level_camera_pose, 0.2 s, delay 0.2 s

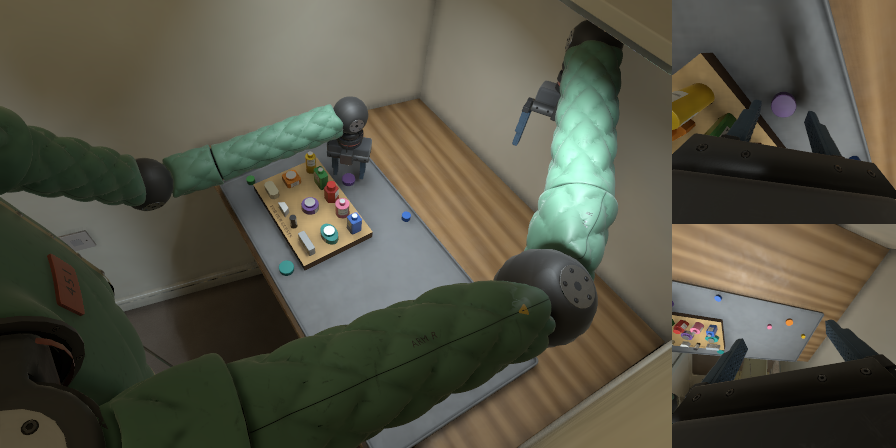R 411 717 678, -11 96 -25, 85 -3 -52, 110. L 27 1037 899, 0 100 0, 98 0 -21, 62. Camera 1085, -1 82 57, 100 1 0
R603679420489596475585497448110 L507759475500600500598500479062

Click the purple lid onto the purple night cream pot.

L506762475500600500598500479062
